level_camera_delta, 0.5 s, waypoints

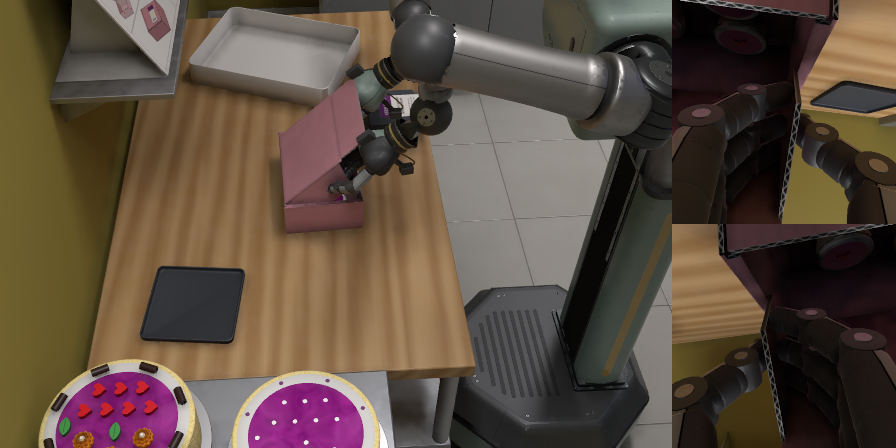R -33 1053 1303, -76 65 -5, 2 -5 -100, 0, tips 0 -14 144, 23 -1 144, 0 1 145, -23 4 145. L -19 1053 1107, -76 65 -7, 12 4 -99, 0, tips 0 11 144, 23 -2 145, 0 -4 145, -23 -6 145. Base. Camera 1992, -1 73 69, 100 2 0

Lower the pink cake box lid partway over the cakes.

R503507501505494508500t500518492i500491495m500491496r500496499 L502508499494505505500t500481490i500512494m500507496r500506499 B500500500
